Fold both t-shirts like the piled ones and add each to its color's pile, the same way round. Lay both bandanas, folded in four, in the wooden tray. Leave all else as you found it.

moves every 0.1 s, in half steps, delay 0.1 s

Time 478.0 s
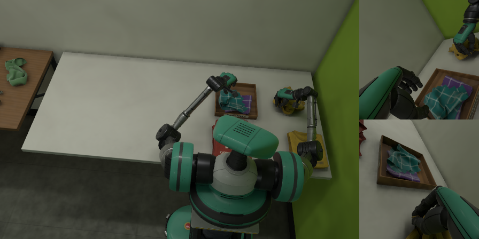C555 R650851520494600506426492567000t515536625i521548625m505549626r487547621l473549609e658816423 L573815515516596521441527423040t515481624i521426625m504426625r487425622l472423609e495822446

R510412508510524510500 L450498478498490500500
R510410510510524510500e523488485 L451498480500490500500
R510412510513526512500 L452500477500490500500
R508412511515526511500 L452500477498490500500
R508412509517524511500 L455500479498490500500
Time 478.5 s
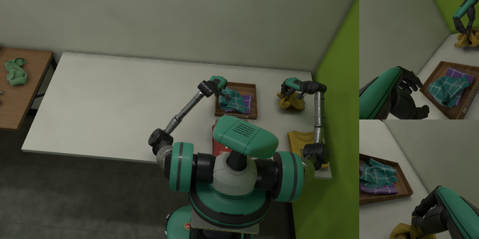C555 R652829523487597518444478580000t515536625i521548625m505549626r487547621l473549609e664814419 L560814509514596522449527418040t515481624i521426625m504426625r487425622l472423609e486825441

R508412511517524511500 L455500479500490502500
R508414511516526509500 L455500479500492502500
R506414511518526508500 L455498481500492500500
R506422509518524507500 L460500484498492500500
R506434507516522507500m500486492 L466500485498492500500
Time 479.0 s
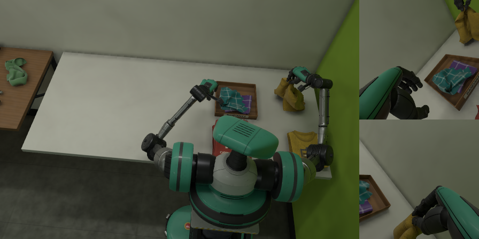C555 R654807526485592536464461585000t515536625i521548625m505549627r487547621l473549609e667812417 L549814504512596524455527415040t515481624i521426625m504426625r487425622l472423609e478827436

R504450507511516506500 L475500489498494500500
R501466506509510502500 L482500493500496500500
R501482504504506501500 L491500496
hold
hold
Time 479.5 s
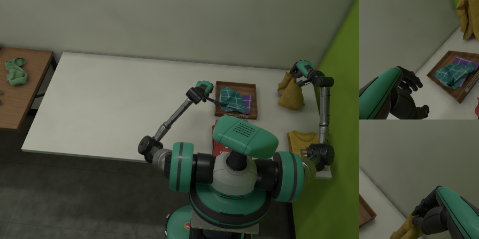C555 R654797528486588545475453585000t514537624i521548625m504549627r487547621l473549609e667811417 L544814502512596524459526413040t515481624i521426625m504426625r487425622l472423609e474828433

R500500498502500500500t506540478
hold
hold
hold
hold
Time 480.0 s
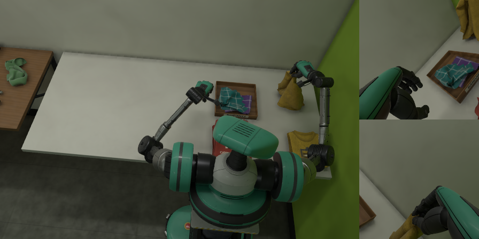C555 R654797528487588545475453584000t514537624i521548625m504549627r487547621l473549609e667811416 L544814502511597524459526413040t515481624i521426625m504426625r487425622l472423609e474828433

hold
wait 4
R500480500504504501500
R498460498511508504500
R498434498519512504500
R496420499524516505500
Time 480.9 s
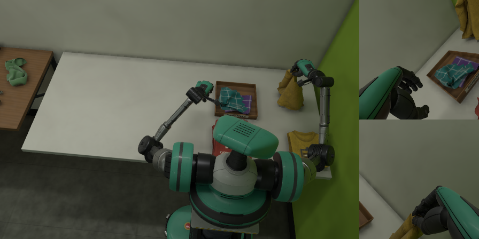C555 R654793528487586549477449583000t514537624i521548625m504549627r487547621l473549609e668811416 L544814502511597523459526413040t515481624i521426625m504426625r487425622l472423609e474828433

R496410499528520506500
R494410499528520506500
R494410499529518504500
R494410499529518502500
R494420499527518501500
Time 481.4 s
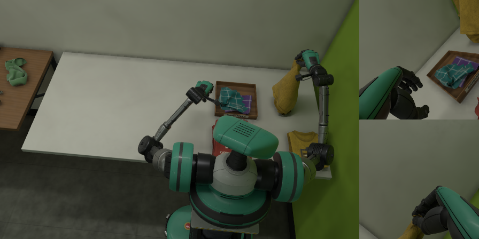C555 R653771529492572569492431571000t514537624i521548625m504549627r487547621l473549609e667810418 L544814502511597523459526413040t515481624i521426625m504426625r487425622l472423609e474828433

R494430499523516501500
R496446499516510501500
R498460498512508500500
R498480500
hold
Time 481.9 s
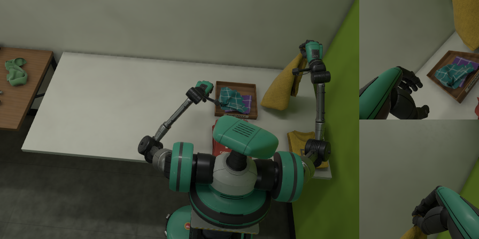C555 R652754529500558581500419558000t514537624i521548625m503549627r487547621l473549609e664809422 L544814502511597524459526413040t515481624i521426625m504426625r487425622l472423609e474828433

hold
hold
hold
hold
hold
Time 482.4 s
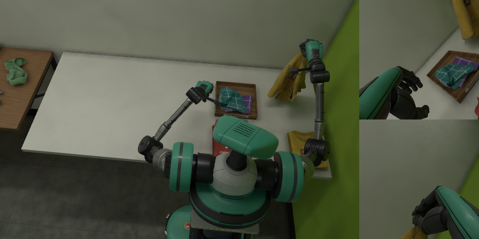C555 R652753529501558582500418558000t514537624i521548625m503549627r487547621l473549609e664809422 L544814502511597523459526413040t515481624i521426625m504426625r487425622l472423609e474828433

hold
hold
hold
hold
hold
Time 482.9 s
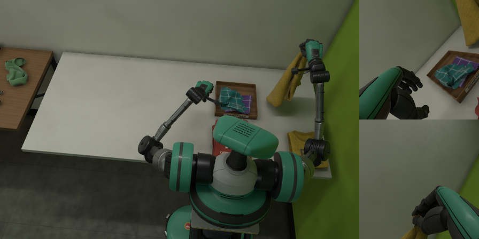C555 R652753529501558582500418558000t514537624i521548625m503549627r487547621l473549609e664809422 L544814502511597523459526413040t515481624i521426625m504426625r487425622l472423609e474828433

hold
hold
hold
hold
hold
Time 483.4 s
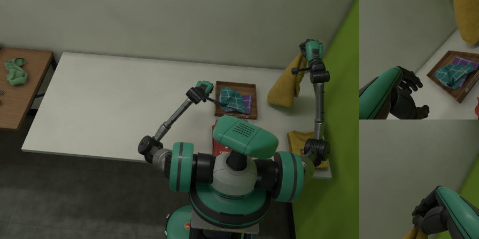C555 R652753529501558582500418558000t514537624i521548625m503549627r487547621l473549609e664809422 L544814502511597523459526413040t515481624i521426625m504426625r487425622l472423609e474828433

hold
hold
hold
hold
hold
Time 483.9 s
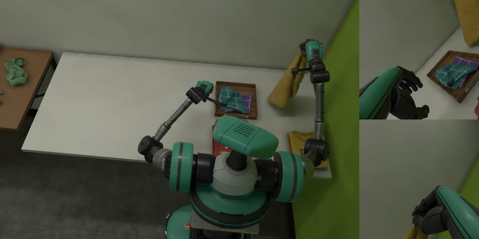C555 R652753529501558582500418558000t514537624i521548625m503549627r487547621l473549609e664809422 L544814502511597523459526413040t515481624i521426625m504426625r487425622l472423609e474828433

hold
hold
hold
hold
R499486496502500502500
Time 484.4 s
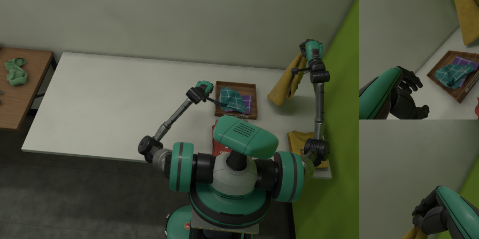C555 R652753529501558582500418558000t514537624i521548625m503549627r487547621l473549609e664809422 L544814502511597523459526413040t515481624i521426625m504426625r487425622l472423609e474828433

R496472493504498501500
R492454489
R491442488504498499500
R489436486506498501500
R489436486508496500500
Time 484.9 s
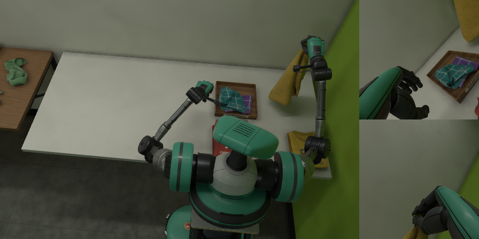C555 R651745528500556583500417556000t514537624i521548625m503549627r487547621l473549609e664805424 L544814502511597524459526413040t515481624i521426625m504426625r487425622l472423609e474828433

R489436486508496500500
R489436486
R489436486506498501500
R489436486506498501500
R491442488506496499500
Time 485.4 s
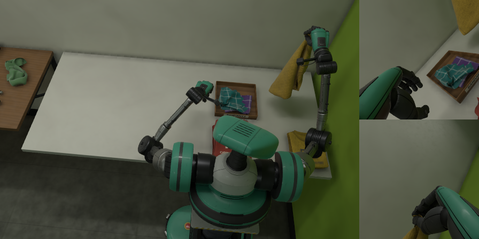C555 R648729524497551586499414551000t514537624i521548625m503549627r487547621l473549609e662797429 L544814502511597524459526413040t515481624i521426625m504426625r487425622l472423609e474828433

R492450489506498499500
R494462491
R496474493504500501500
R499486496
R500494498
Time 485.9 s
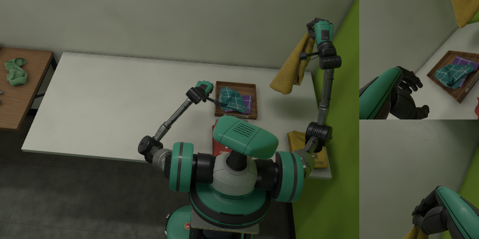C555 R646718522496547588498412547000t514537624i521548625m503549627r487547621l473549609e661791431 L544814502511597524459526413040t515481624i521426625m504426625r487425622l472423609e474828433

hold
hold
hold
hold
hold
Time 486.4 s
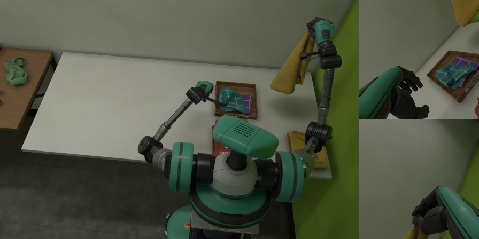C555 R646717522496547588498412547000t514537624i521548625m503549627r487547621l473549609e661791432 L544814502511597523459526413040t515481624i521426625m504426625r487425622l472423609e474828433

hold
hold
hold
hold
hold
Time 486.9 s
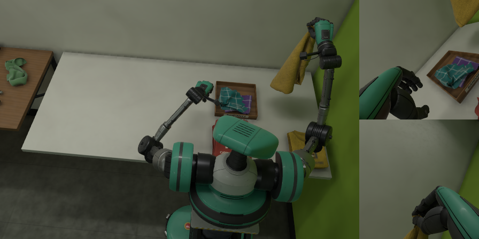C555 R646717522496547588498412547000t514537624i521548625m503549627r487547621l473549609e661791432 L544814502511597523459526413040t515481624i521426625m504426625r487425622l472423609e474828433

hold
hold
hold
hold
hold
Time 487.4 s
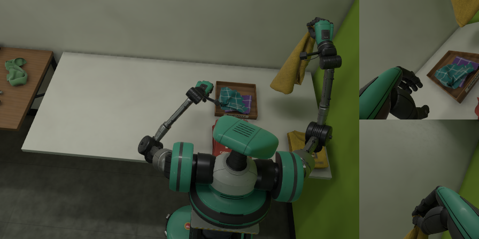C555 R646717522496547588498412547000t514537624i521548625m503549627r487547621l473549609e661791432 L544814502511597523459526413040t515481624i521426625m504426625r487425622l472423609e474828433

hold
hold
hold
hold
hold
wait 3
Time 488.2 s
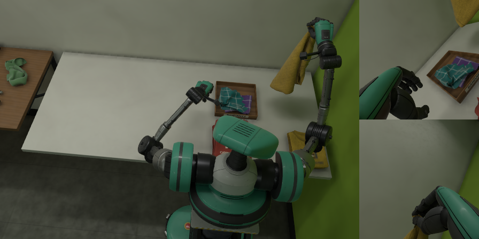C555 R646717522496547588498412547000t514537624i521548625m503549627r487547621l473549609e661791432 L544814502511597523459526413040t515481624i521426625m504426625r487425622l472423609e474828433

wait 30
B500501500
B499505500
B498511500
B496517500
B495522500
B493527499
